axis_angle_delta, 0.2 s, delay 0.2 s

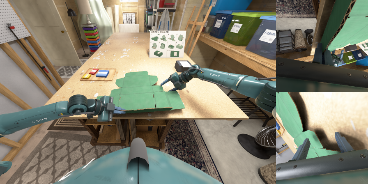R 616 -199 43, 22 60 -77, -27 -72 -63, 70. L 399 82 65, 32 -69 -65, 92 6 39, 3. Base. Head 0 43. Camera 112 0 472, 73 0 -68, 0 -100 0

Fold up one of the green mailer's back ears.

right position: 0.0 4.5 -0.1; rotation: -0.73 0.64 0.24 0.1
left position: -0.1 0.1 -0.1; rotation: -0.94 -0.35 0.01 1.3; gripper: 0.0
base: 0.0 0.0 0.0
